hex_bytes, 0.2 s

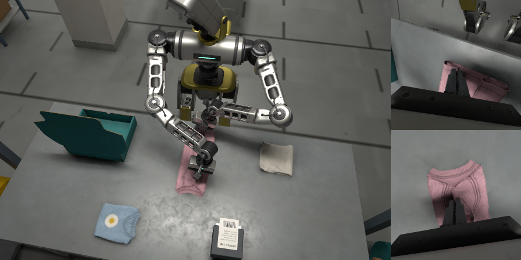R 5 1172 500, -22 97 -10, -97 -21 14, 3. L 1 1181 749, -44 90 -2, 89 43 -14, 3. Base. Camera 1207, 0 84 54, 100 0 0

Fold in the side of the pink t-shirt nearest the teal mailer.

80C7EE7EF8407FB808F718018028008227F1804F97800800800
